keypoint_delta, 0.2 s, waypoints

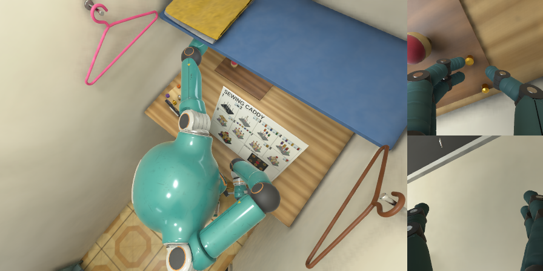R 48 964 -87, 6 1 -100, 36 93 3, 126, tips 0 -75 146, 12 74 147, -12 74 147. L 40 1013 839, 1 100 0, -33 0 94, 28, tips 0 23 146, 12 -22 147, -12 -22 146. Base. Camera 1073, -12 95 29, 99 13 0

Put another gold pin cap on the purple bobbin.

R500500500 L499500499499500506502500498t500500500i500500500m500500500 B500500500
